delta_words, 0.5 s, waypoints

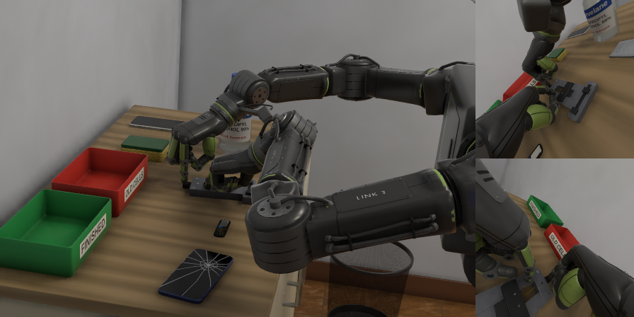R -67 590 1370, -21 97 -14, -83 -25 -50, 0, tips 21 44 80, 17 47 124, 6 44 75, -10 40 66, -22 39 60. L 24 604 1298, -11 99 10, 82 15 -56, 0, tips 33 -78 95, 29 -110 121, 5 -41 64, -10 -37 58, -22 -37 54. Camera 617, 2 37 93, 100 -7 0

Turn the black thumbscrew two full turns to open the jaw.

R right 1 down 15 near 7 ccw 1t501500500i499504501m500500500r500500500l500500501 L right 5 down 21 near 4 tipnear 4 tipright 3t500499500i497529505m500500500r500500500l500500501
